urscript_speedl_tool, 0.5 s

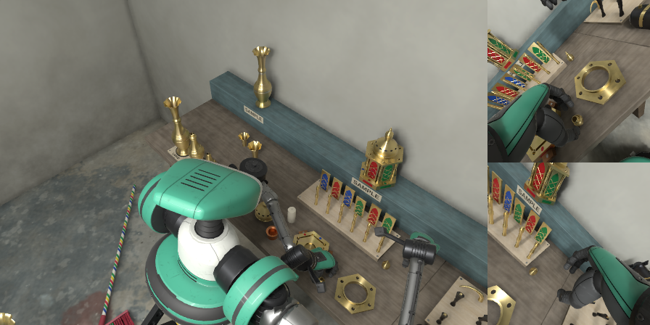R 420 1035 565, 0 100 0, 61 0 79, 39, tips 15 20 125, 24 74 126, 6 74 125, -10 40 66, -21 39 60. L 180 1165 576, 0 100 0, -87 0 -49, 39, tips 15 -20 124, 24 -74 125, 7 -74 125, -10 -40 66, -21 -40 59. Base. Camera 1208, -5 73 69, 100 7 0

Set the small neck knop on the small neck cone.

speedl(in_tool([0.000, 0.000, 0.000, 0.00, 0.00, 0.00]), a=5) # right
rq_move(152) # right
set_thumb([0.000, 0.000, 0.000]) # right
set_index([0.000, 0.000, 0.000]) # right
set_middle([0.000, 0.000, 0.000]) # right
set_ring([0.000, 0.000, 0.000]) # right
set_little([0.000, 0.000, 0.000]) # right
speedl(in_tool([-0.002, -0.001, 0.050, 0.00, 0.00, 0.00]), a=5) # left
rq_move(152) # left
set_thumb([0.000, 0.000, 0.000]) # left
set_index([0.000, 0.000, 0.000]) # left
set_middle([0.000, 0.000, 0.000]) # left
set_ring([0.000, 0.000, 0.000]) # left
set_little([0.000, 0.000, 0.000]) # left
set_base([0.000, 0.000, 0.000])
